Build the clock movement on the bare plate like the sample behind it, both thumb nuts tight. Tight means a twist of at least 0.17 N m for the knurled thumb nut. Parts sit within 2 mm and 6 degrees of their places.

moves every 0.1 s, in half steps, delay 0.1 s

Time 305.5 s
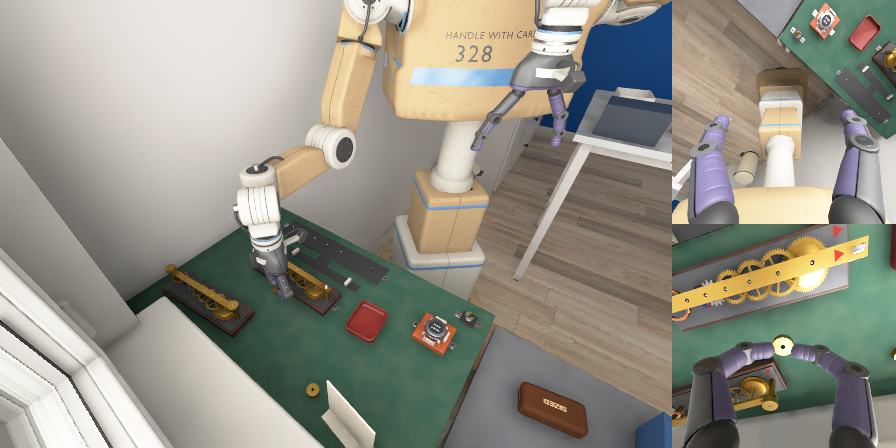C541 R462638360500600498558499418017t500482630i500515630e495579414 L580564382500600500400500495126t500575646i500426647e632484390

R468476587503494499500
R468486587502492501500
R469494585503492502500
R473496575504494500500
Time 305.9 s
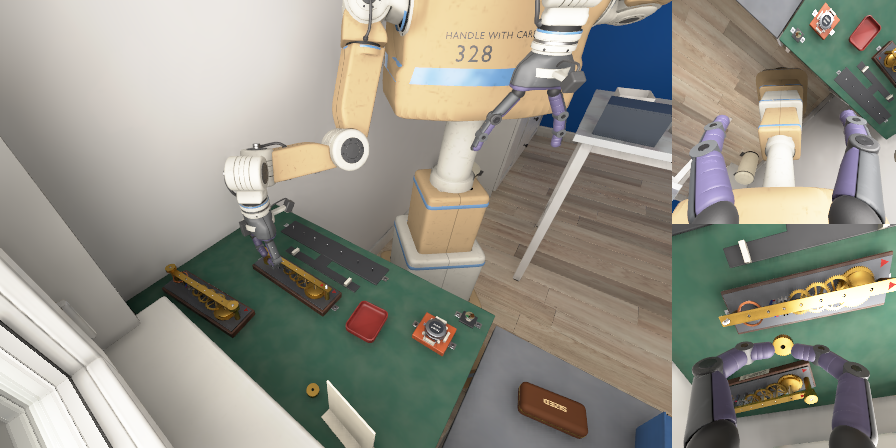C541 R454633378500600498562498421017t500482630i500515630e502581415 L580564382500600500400500495126t500575646i500426647e632484390

R477496561503494499500e496506517
R485498542502494501500
R492502528
R497504512500498500500
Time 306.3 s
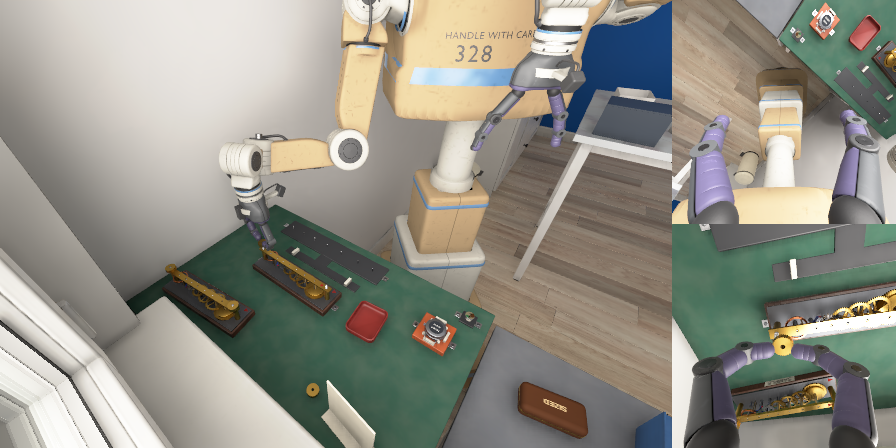C541 R448633391500600500565500424017t500482630i500515630e503583418 L580564382500600500400500495126t500575646i500426647e632484390

R500504504
hold
hold
hold
